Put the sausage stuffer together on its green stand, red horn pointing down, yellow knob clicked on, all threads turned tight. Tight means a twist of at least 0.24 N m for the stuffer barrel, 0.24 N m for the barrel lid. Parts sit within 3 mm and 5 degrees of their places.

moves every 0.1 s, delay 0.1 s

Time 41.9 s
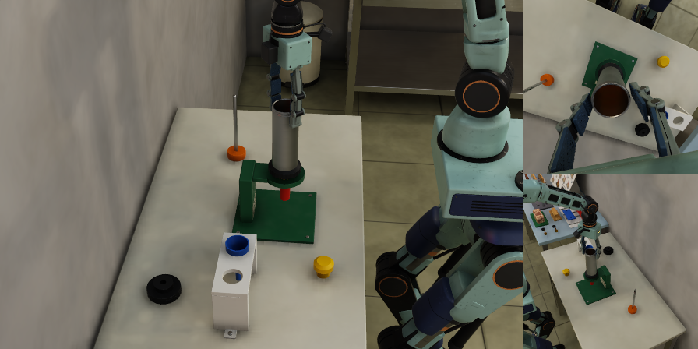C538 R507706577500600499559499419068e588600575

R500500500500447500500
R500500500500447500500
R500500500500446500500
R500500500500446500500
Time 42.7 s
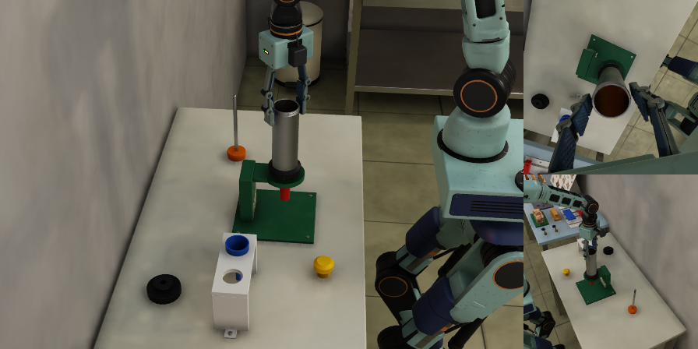C538 R507706577501600500578500562068e587600577

R500501500500447500500e500501506
R500500499500446500500
R500500501500447500500
R500500500500446500500
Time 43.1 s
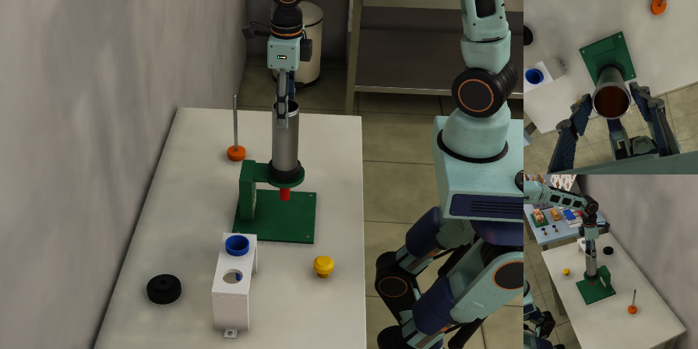C538 R507706577500600500510500600068e588601578

R500500500500446500500
R500500500500446500500
R500500500500446500500
R500500500500446500500
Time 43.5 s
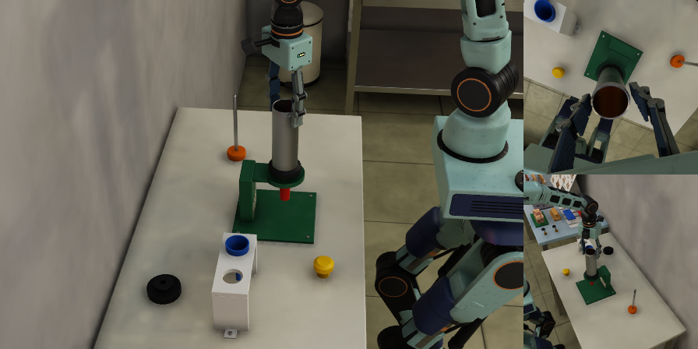C538 R507706577500600500435500576068e588601579

R500500500501447500500
R500500499501447500500e500501507
R500500500500448500500
R500500501499454500500
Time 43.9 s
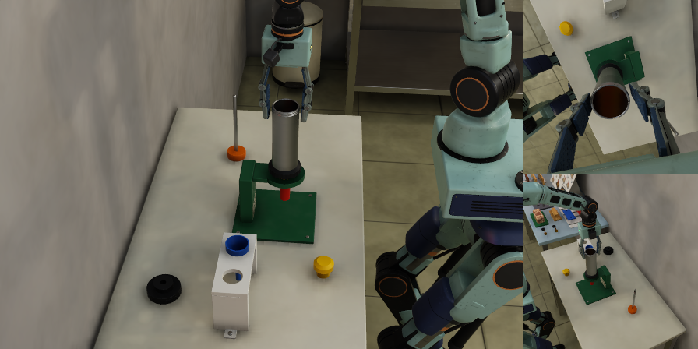C538 R507706576499600501400499505068e588601581

R500500500500464500500
R500500499500480500500
R500500499500493500500
R500500500
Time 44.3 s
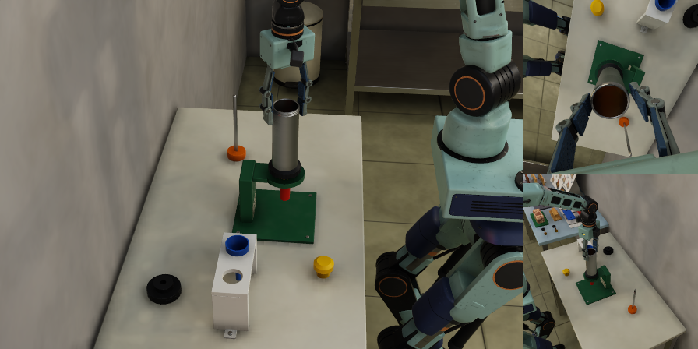C538 R507706577499600500411499454068e588601583

hold
R500500500500502500484
R500500501500509500500
R501500501500520500500
